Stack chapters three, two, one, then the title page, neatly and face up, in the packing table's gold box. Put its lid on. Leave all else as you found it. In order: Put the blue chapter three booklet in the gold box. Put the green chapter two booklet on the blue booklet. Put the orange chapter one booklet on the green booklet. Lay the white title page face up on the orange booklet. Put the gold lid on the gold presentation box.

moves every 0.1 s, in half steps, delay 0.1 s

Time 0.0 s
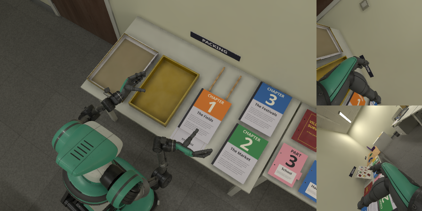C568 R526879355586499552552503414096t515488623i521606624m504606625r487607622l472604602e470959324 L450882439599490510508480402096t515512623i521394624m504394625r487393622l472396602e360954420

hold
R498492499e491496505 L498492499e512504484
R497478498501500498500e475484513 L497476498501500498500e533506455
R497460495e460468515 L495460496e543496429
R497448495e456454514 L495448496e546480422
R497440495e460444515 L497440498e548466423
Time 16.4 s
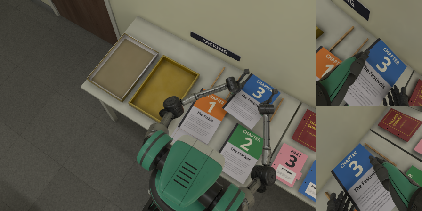C568 R600932429456563564574566485031t556604574i527645595m504655600r482646596l460623586e596908320 L590931439569563464524433429031t556396575i527355595m504345601r482354596l460378585e482901409

R387500528505512504500l499501498 L415500518497518495500r502508509
R400498524503510505500 L429498513497516495500r502508508
R427498519505506507500r501493508l499501498 L451498505497514495500m501509509
R450498515506502505500m502490510r501492508 L473496499
R471496511r501492508l500502498 L493498492m501510510r501509509
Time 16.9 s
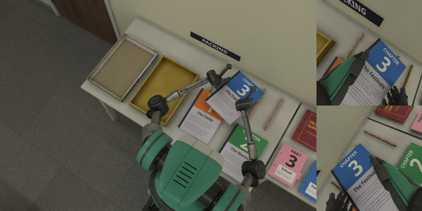C568 R579933434463563568572566478031t556604574i527645595m505654601r483645597l460622587e588910326 L570932445565563457516433427031t556396575i527355595m504345600r483354596l460378585e468903411

hold
Rm502490510
Rr500493508l500502498 Lm501510511r501509509
Rm502489511 Lm501511511r502509510
hold
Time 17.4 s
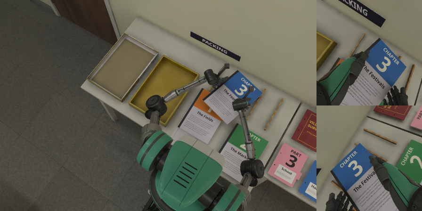C568 R577933434463563568571566477031t556604574i527645595m505654601r483645597l460624585e587910327 L568932446564563456516433427031t556396575i527355595m504346601r482355597l460378585e466903411

B499501501
B499502501
Rm502488511 L508496486497504495500m501511511r502508508 B499503501
Rm502488512r501493507 B499503502
L510498487 B499503503
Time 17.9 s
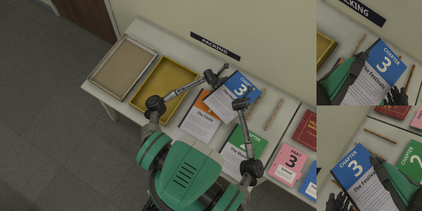C568 R576933434463563568571566477031t556604574i527645595m504654601r482645597l460624584e586910327 L567932446564563457516434427031t556396575i527355595m504346601r482355597l460378585e465903411

Rm502488512r501493507 L510498487r502509509 B498504503
Rr501492508 B498505503
Rm502487512 B498505503
B498505504
Rm502487512 B497506504
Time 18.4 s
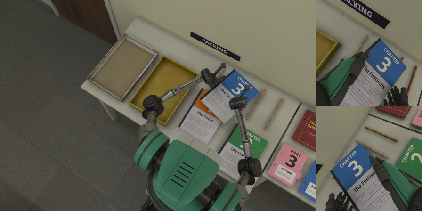C568 R572933436462563568572566478030t556604574i527645595m504654601r482645598l460624584e583910329 L563932448565563458517434427031t556396575i527355595m504346601r482355597l460378585e460903412

Rm502487513r502493507 Lm501511511 B497507505
B497507505
B496508505
B496508505
Rm503487513 B496509506
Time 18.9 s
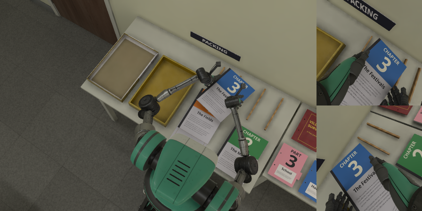C568 R566933438461563567572566479030t556604574i527645595m504654602r482645598l460624584e580910331 L557932450565563459518434427031t556396575i527355595m504346601r482355597l460378585e456903412

B496509506
Lm501512512 B496509506
B496509506
Rm502487512 B496510507
Lm502512512 B496510507
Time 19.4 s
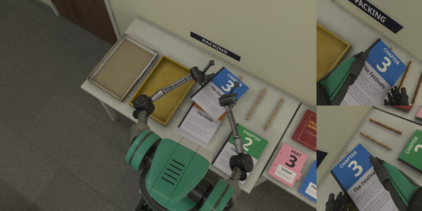C568 R558933441460563566572566481030t556604574i527645595m505654602r483645598l460624584e574910334 L549932452566563460520434427031t556396575i527355595m504346602r482355597l460378585e448903412

Rr501494507 B495510507
R487496507 B495510507
Rr500494507 B495510507
Rm502486513r500494506 B496510507
Rr501493507 B496510507
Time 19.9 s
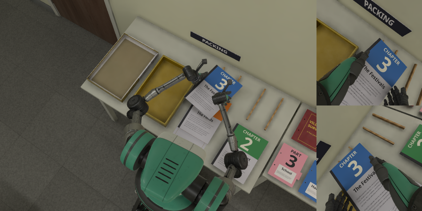C568 R549933444458563565573566483031t556604574i527645595m505654601r482645598l460624584e567910337 L539932455567563462521434428031t556396575i527355595m505346602r482355598l460378585e440903412

Lr502509508 B496511507
Rr501494506 B495511507
B495510507
Lm501512511r501508508 B495510507
B496510507
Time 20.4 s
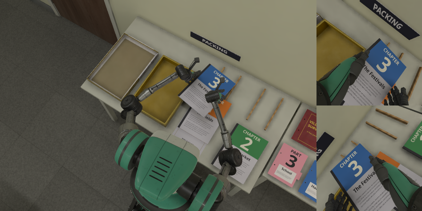C568 R538933447456563564573566485030t556604574i527645595m504654602r482645598l460624584e559910341 L528932457569563464523434429031t556396575i527355595m505347602r483356597l460378585e429903412

B496510506
Rm502486513 Lr501508509 B496509506
B496509506
Lr502509509 B496509506
B496508506
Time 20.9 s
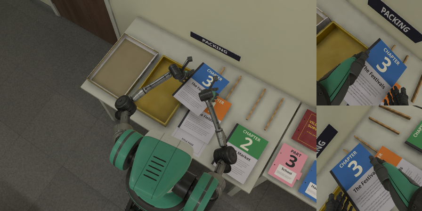C568 R531933449455563563574566486030t556604574i527645595m504653602r482645598l460624584e554910343 L520932459569563465525434429030t556396575i527355595m504347602r482355598l460378585e423903412

Rm502486514 B496508506
B497507506
B497507505
Lr502508508 B497507504
Rm502486513 B497507504
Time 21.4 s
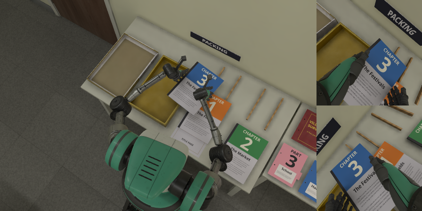C568 R523933450454563562574566488031t556604574i527645595m504654602r482645597l460624584e549910346 L512932461570563467526434430030t556396575i527355595m504347602r482356598l460378585e416903411

B497506504
Lm502511512 B498505504
B498504503
B498503502
Rm503486514 Lm501513512r502508508 B498503502
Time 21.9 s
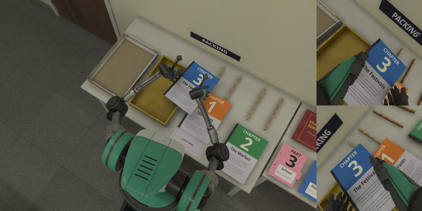C568 R518933452453563561574566489030t556604574i527645595m504654602r482645597l460624584e545910347 L507932462570563468527434430031t556396575i527355595m504346602r483355598l460378585e412903411

Lm501514513 B499503502
Rm503485514 Lm501513512
Rm503487513 Lm501511510r501507508 B500502501
Rm503486513
Rr501495506
